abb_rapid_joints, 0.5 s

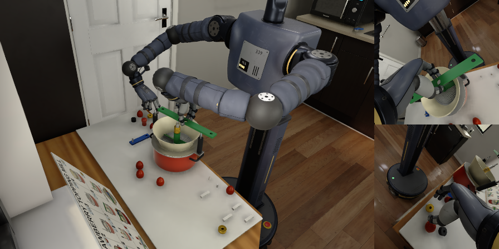R joints 8 70 -29 96 105 -79 -103, 343 -376 54, 0 0 -100, -34 94 0, 52, tips 15 13 124, 24 80 125, 6 80 125, -10 40 66, -22 39 60. L joints 87 14 -91 87 124 -90 -92, 402 -15 236, 0 1 -100, 96 27 0, 23, tips 15 -27 124, 23 -65 126, 6 -65 125, -10 -43 56, -22 -42 51. Torso joints 780. Camera 925 634 827, -51 -63 -59, -80 59 6
T_ROB_R: MoveAbsJ [8.0,70.3,-28.5,96.2,105.4,-79.2,-103.4], vmax, fine, tool0;
T_ROB_R: g_MoveTo 51.8;
T_ROB_R: Set_thumb [14.9,13.3,124.5];
T_ROB_R: Set_index [23.9,79.8,125.1];
T_ROB_R: Set_middle [6.4,80.4,125.0];
T_ROB_R: Set_ring [-9.8,40.0,65.7];
T_ROB_R: Set_little [-21.5,39.0,59.7];
T_ROB_L: MoveAbsJ [87.0,14.1,-91.2,86.7,123.9,-89.8,-92.4], vmax, fine, tool0;
T_ROB_L: g_MoveTo 22.6;
T_ROB_L: Set_thumb [15.2,-26.9,124.4];
T_ROB_L: Set_index [23.3,-64.5,125.6];
T_ROB_L: Set_middle [6.4,-64.6,125.5];
T_ROB_L: Set_ring [-10.5,-43.0,55.6];
T_ROB_L: Set_little [-22.0,-41.6,50.6];
Set_torso [780.5];

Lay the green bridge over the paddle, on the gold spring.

T_ROB_R: MoveAbsJ [8.0,70.4,-28.6,96.6,105.0,-78.9,-103.0], vmax, fine, tool0;
T_ROB_R: g_MoveTo 51.6;
T_ROB_R: Set_thumb [15.0,13.0,124.4];
T_ROB_R: Set_ring [-9.8,40.0,65.8];
T_ROB_R: Set_little [-21.3,39.0,59.7];
T_ROB_L: MoveAbsJ [86.5,6.1,-91.2,81.3,123.5,-87.4,-89.5], vmax, fine, tool0;
T_ROB_L: g_MoveTo 8.0;
T_ROB_L: Set_thumb [16.9,-47.0,118.1];
T_ROB_L: Set_index [21.9,-54.0,122.6];
T_ROB_L: Set_middle [6.2,-53.9,121.5];
T_ROB_L: Set_ring [-10.3,-42.5,55.6];
T_ROB_L: Set_little [-21.4,-41.2,51.4];
